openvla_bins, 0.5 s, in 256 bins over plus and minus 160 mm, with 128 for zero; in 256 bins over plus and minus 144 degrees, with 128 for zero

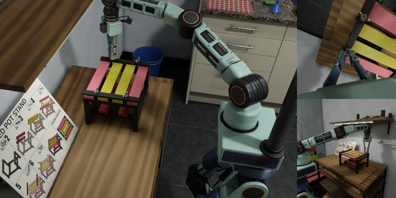R -173 -213 1568, -5 77 63, 51 57 -65, 16. Base. Camera 1064, 5 -77 -64

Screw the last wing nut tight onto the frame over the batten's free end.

128 128 128 127 141 139 60 128 128 128
